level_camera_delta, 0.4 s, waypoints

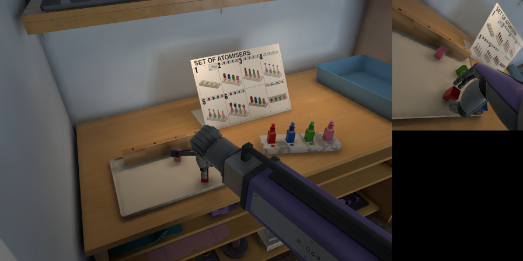R -3 617 658, 0 100 0, 6 0 100, 36, tips 15 22 122, 24 73 123, 7 73 123, -9 32 78, -18 32 70. Base. Camera 1466, -3 57 82, 100 5 0

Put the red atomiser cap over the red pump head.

R500505500500499500496t500504500i500498500m500497500r500500499l500500500 B500500500
